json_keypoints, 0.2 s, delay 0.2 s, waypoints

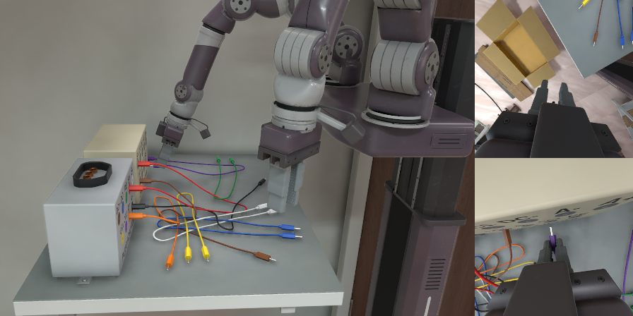R 555 -197 75, 36 0 -93, 0 -100 0, 12. L 325 396 238, 4 -4 -100, -71 -70 0, 25. Base. Camera 465 989 524, -10 -93 -34, -99 10 4
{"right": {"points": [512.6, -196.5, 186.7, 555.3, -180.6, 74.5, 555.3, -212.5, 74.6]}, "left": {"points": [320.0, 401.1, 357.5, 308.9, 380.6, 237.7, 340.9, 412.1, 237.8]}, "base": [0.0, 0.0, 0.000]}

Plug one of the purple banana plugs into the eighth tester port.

{"right": {"points": [521.2, -197.9, 179.2, 563.8, -188.0, 67.0, 563.8, -208.0, 67.0]}, "left": {"points": [320.6, 400.6, 357.8, 309.4, 380.1, 238.0, 341.4, 411.5, 238.0]}}
